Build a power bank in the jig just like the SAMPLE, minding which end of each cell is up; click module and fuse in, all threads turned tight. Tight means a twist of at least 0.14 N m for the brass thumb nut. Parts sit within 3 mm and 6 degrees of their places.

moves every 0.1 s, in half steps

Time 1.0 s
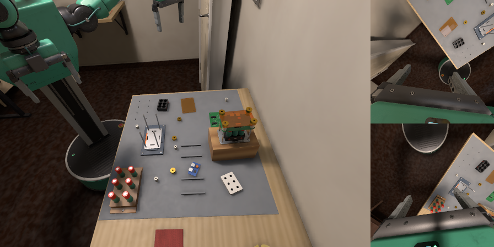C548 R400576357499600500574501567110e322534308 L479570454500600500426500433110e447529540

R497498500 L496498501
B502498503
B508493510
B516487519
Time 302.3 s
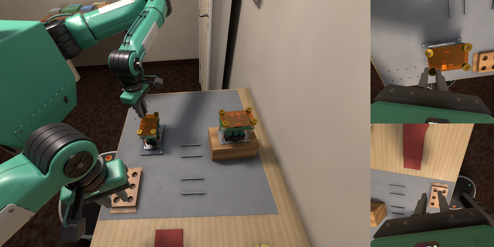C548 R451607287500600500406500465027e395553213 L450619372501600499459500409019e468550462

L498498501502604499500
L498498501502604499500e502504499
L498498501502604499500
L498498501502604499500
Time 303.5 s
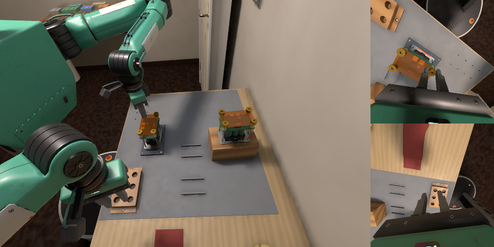C548 R451607287500600500406500465027e395553213 L450619372501600500467501594019e468552462

L498498501502604499500e501502502
L498498501502602499500
L498498501503602500500
L498498501503604500500e502500496
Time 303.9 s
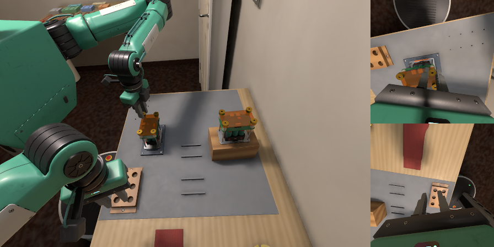C548 R451607287500600500406500465027e395553213 L450619372501600500543499590019e469553462

L498500501500604500500
L498500501500604500500
L498500501502604499500e502502499
L498500501500604500500
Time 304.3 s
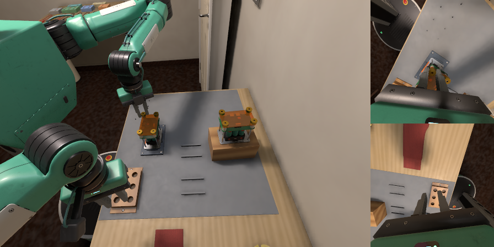C548 R451607287500600500406500465027e395553213 L450619372501600500595499532019e469553462

L498498501500596500500
L498498501500560500500e500500500
hold
hold
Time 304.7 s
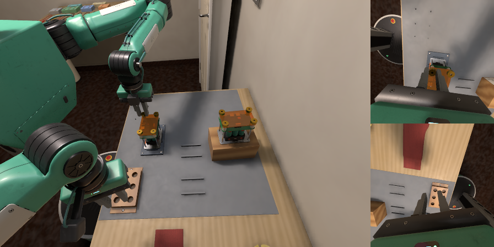C548 R451607287500600500406500465027e395552213 L450619372501600500600499497019e468553462

hold
L498498501500454500510
L498498501500408500508e500498497
L498500501500394500500
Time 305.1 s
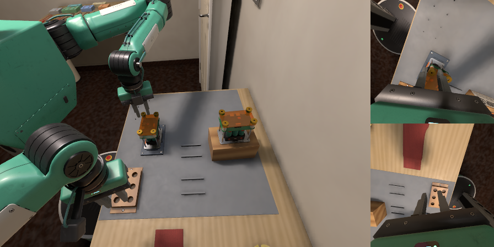C548 R451607287500600500406500465027e395553213 L451619372501600500592499540027e468553462

L497500500500392500500
L497498500499390498500e501496502
L498498501499390498500
L498498501500392500500e500496497
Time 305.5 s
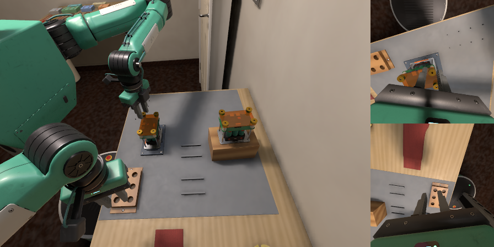C548 R451607287500600500406500465027e395552213 L450619372501600500532500595027e469553462

L498498501498392501500
L497498500499392498500
L497500500500392500500e502494499
L498498501500390500500
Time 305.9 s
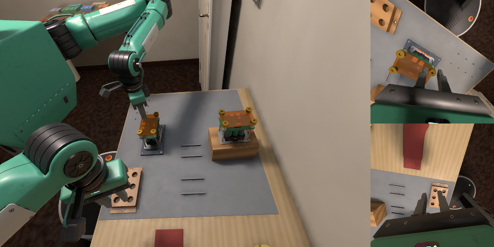C548 R451607287500600500406500465027e395553213 L450619371501600500452501588027e468552462

L498498501500390500500
L498500501500392500500e501500502
L498500501500392500500
L498498501499390498500
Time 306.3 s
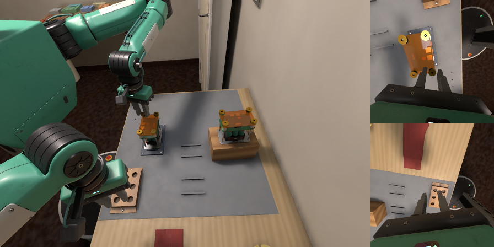C548 R451607287500600500406500465027e395553213 L450619372501600500403501524027e468552462

L497498500497390500500e498496501
L498498501498392501500
L498498501500392500500
L497498500500392500500e502496499
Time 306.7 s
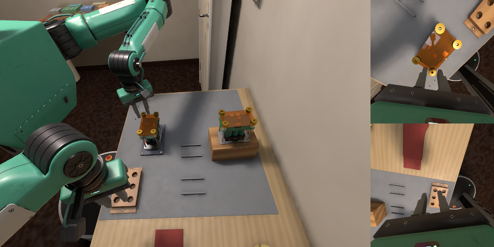C548 R451607287500600500406500465027e395553213 L450619372501600500412501453027e468551462

L497500500498392501500
L498498501500390500500
L498498501499390498500e500496500
L498498501499392498500
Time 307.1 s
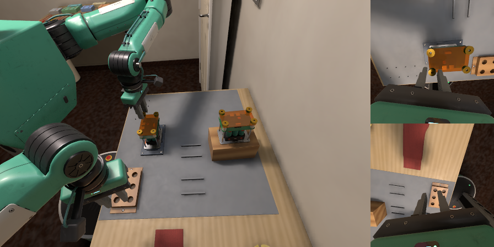C548 R451607287500600500406500465027e395553213 L450619372502600500485500401027e468550462

L498498501498392501500e498496501
L497500500498390501500
L498500501499390498500
L498498501500392500500e500496500
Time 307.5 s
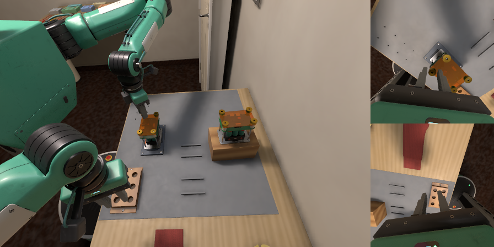C548 R451607287500600500406500465027e395553213 L450619372501600500563499423027e468550462

L498498501498400501500
L497498500500438500500
L498498501500478500500
hold
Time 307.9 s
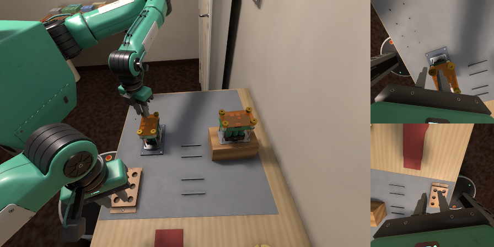C548 R451607287500600500406500465027e395553213 L450619372501600500588499452027e468549462

L498500501499500498473
hold
hold
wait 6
L496500501
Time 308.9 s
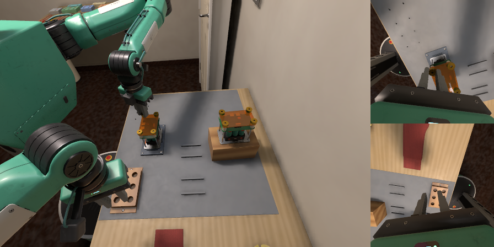C548 R451607287500600500406500465027e395553213 L450619372501600499588499452018e468549462

hold
hold
hold
L498500501501546502500
L498502501501594502500e501502502
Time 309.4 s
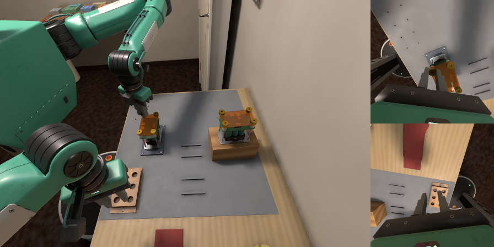C548 R451607287500600500406500465027e395553213 L450619372501600500580499440018e468549462

L498500501502608499500
L498500501502608499500
L498500501500610500500e500506500
L498500501500610500500
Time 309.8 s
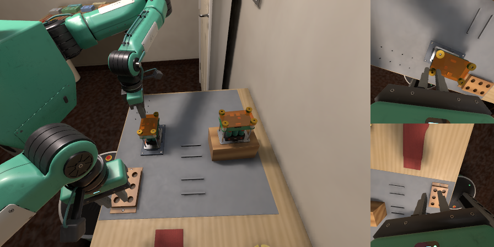C548 R451607287500600500406500465027e395553213 L450619372501600499510499400018e468550462

L497500500502608499500
L497500500503608500500e503504495
L498500501501610502500
L497500500500610500500e500502500
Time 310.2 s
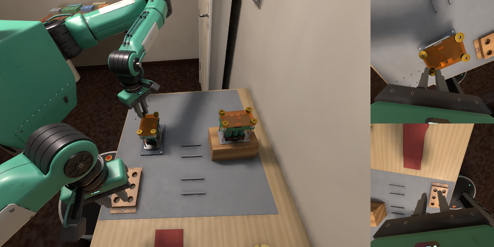C548 R451607287500600500406500465027e395553213 L450619372501600500433500426018e468551462

L497500500500610500500
L497500500500610500500
L497500500500608500500e500500497
L497500500502608499500
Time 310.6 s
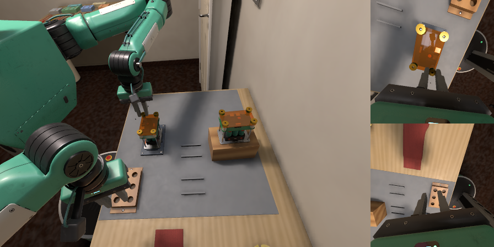C548 R451607287500600500406500465027e395553213 L450619372501600500400501499018e468551462

L497500500502610499500
L497500500500610500500
L498500501500608500500e500504503
L497500500500608500500
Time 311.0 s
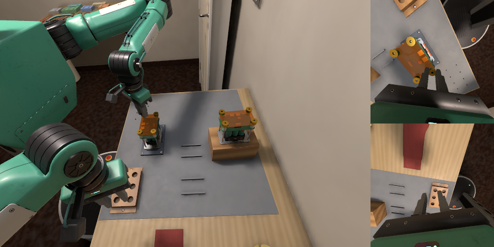C548 R451607287500600500406500465027e395553213 L450619372501600500432501573018e468552462

L497500500500610500500
L498500501500610500500e500504500
L498500501502610499500
L498500501502608499500
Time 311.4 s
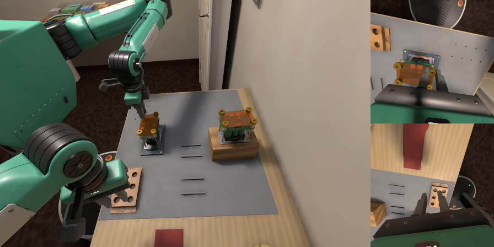C548 R451607287500600500406500465027e395553213 L450619372501600500509500600018e468552462

L498500501500608500500e500504500
L498500501500610500500
L498500501500610500500e500502500
L498500501500610500500
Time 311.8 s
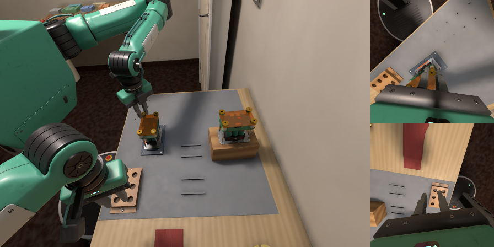C548 R451607287500600500406500465027e395552212 L450619372501600499580500560018e468553462

L498500501502610499500
L498500501502602499500e502504499
L498500501500562500500
L498500501500520500500
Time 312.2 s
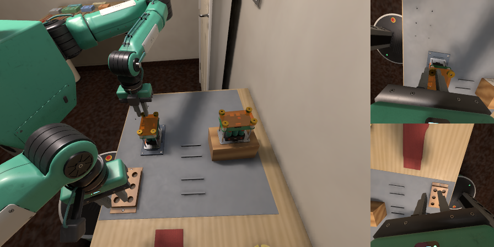C548 R451607287500600500406500465027e395553213 L450619372501600499600499496018e468553462

hold
hold
L498500501500454500510
L498500501500408500509e500496497
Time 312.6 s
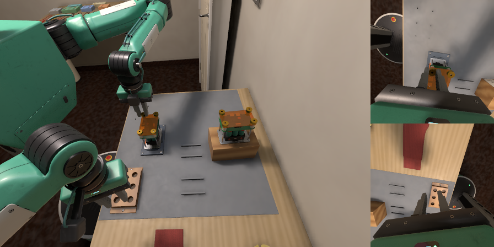C548 R451607287500600500406500465027e395553213 L450620372501600500600499509027e469554462

L498500501500392500500
L498498501500392500500
L498498501499390498500e500498500
L498498501499390498500
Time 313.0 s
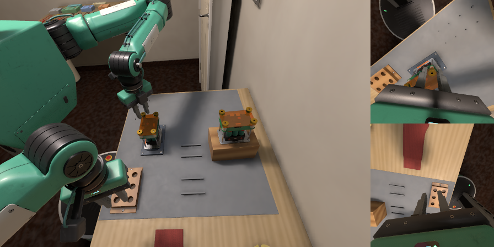C548 R451607287500600500406500465027e395553213 L450620372501600500561500579027e468553462

L497498500500392500500e502498499
L497500500500392500500
L500498500500390500500e501496494
L498498501500390500500
